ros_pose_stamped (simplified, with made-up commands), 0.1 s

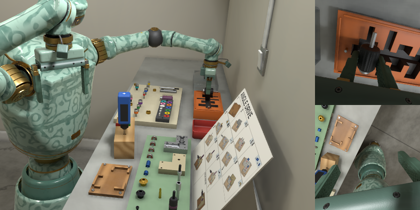R 378 -316 312, 1 0 -100, -53 -84 0, 110. L 569 511 75, 1 -1 -100, 29 -96 1, 33. Base. Camera 904 -939 631, -35 85 -40, 92 40 4
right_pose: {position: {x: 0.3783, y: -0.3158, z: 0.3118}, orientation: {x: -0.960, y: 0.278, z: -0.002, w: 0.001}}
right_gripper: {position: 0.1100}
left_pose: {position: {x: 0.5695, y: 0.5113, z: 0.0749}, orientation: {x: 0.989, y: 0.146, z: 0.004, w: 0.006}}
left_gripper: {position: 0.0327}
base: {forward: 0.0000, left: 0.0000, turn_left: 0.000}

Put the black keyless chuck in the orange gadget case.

right_pose: {position: {x: 0.3780, y: -0.3160, z: 0.3119}, orientation: {x: -0.960, y: 0.278, z: -0.003, w: 0.001}}
left_pose: {position: {x: 0.5696, y: 0.5122, z: 0.0728}, orientation: {x: 0.989, y: 0.148, z: 0.003, w: 0.004}}
left_gripper: {position: 0.0000}
base: {forward: 0.0001, left: -0.0001, turn_left: 0.000}
